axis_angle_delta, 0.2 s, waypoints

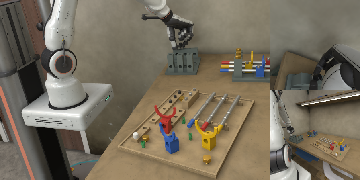R 446 512 67, 18 -9 -98, 44 90 0, 6, tips 26 47 154, 26 84 157, 9 64 89, -14 60 80, -31 59 72. Base. Camera 766 -903 541, -36 83 -42, 93 34 -13

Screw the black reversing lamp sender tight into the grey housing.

position: -0.1 -0.1 0.0; rotation: -0.07 -0.05 -1.00 8.4; gripper: 0.0; thumb: 0.2 2.3 -1.1; index: 0.4 -2.4 -1.6; middle: 0.0 0.0 -0.1; ring: 0.0 0.0 0.0; little: 0.1 0.0 0.0
base: 0.0 0.0 0.0
